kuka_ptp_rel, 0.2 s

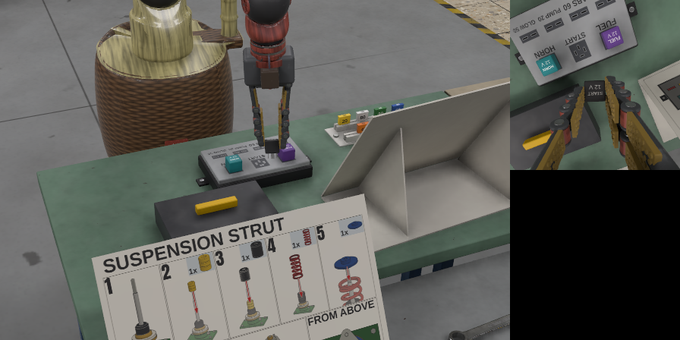R joints -10 22 19 78 4 62 20, 665 131 958, -2 5 -100, 21 98 5, 27. Torso joints 120. Camera 1930 -206 1745, -81 19 -55, 23 97 0

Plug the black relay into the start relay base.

PTP_REL {A1 -0.66, A2 5.89, A3 -2.58, A4 -5.29, A5 -1.44, A6 13.57, A7 -8.62}
GRIP(0.0)
